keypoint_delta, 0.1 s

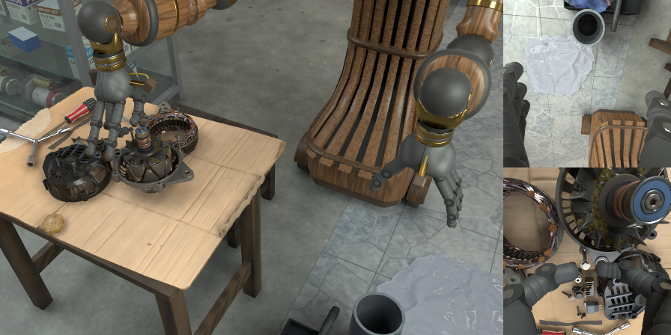R -269 638 816, 8 99 -10, -38 -6 -92, 16, tips 0 -18 129, 23 102 129, 0 16 131, -23 102 129. L 288 665 631, 0 100 0, -88 0 48, 126, tips 0 76 145, 23 -74 147, 0 -74 147, -23 -74 147. Camera 1242, -1 68 74, 100 2 0

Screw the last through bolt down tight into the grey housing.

R500501500496498491503500509t500505500i500500500m500495500r500500500
